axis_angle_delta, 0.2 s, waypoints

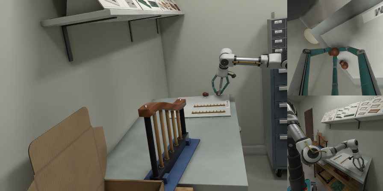R 636 -420 31, 32 -19 -93, 57 82 3, 26, tips 0 -20 199, 17 10 200, -17 9 199. Base. Camera -153 1274 560, 64 -73 -25, -77 -62 -14

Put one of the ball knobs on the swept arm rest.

position: 0.0 -0.1 0.1; gripper: 1.2; thumb: 0.0 1.0 -0.3; index: -1.5 -0.8 -0.5; middle: 1.4 -0.8 -0.5
base: 0.0 0.0 0.0
